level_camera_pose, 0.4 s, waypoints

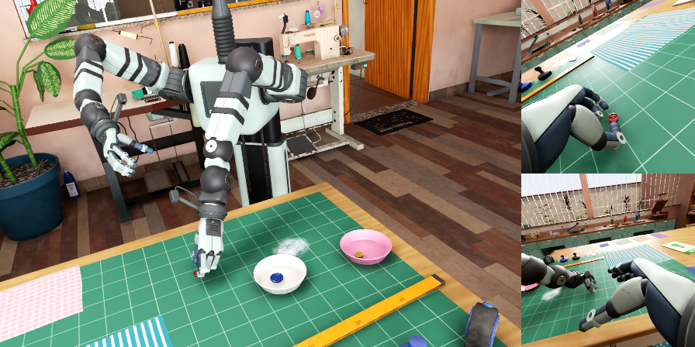R -329 374 892, 83 54 -16, -16 -5 -99, 81, tips 13 -10 103, 18 89 104, 3 90 105, -11 90 102. L -203 570 701, -42 90 -12, -29 -1 96, 17, tips 14 -19 90, 14 -60 91, 5 -37 62, -9 -34 55. Camera 580, -5 45 89, 99 11 0
R418593473583554484484495401081t500500500i500500500m500500500r500500500 L449642425458590488471499596017t500500500i500500500m500500500r500500500

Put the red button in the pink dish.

R418593473583554484485495401081 L449644425458590488471499596017i500501500
